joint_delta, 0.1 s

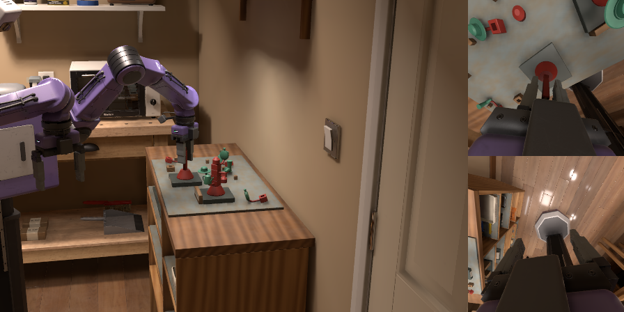R joints 111 14 95 91 68 124 -143, 422 33 214, 0 0 -100, 0 -100 0, 94. L joints 137 12 -85 115 69 -71 -78, 161 618 96, 0 0 -100, 27 -96 0, 32. Torso joints 716. Camera 1725 -575 696, -71 64 -29, 67 74 2

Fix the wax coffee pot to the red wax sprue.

L504493494499496491507500
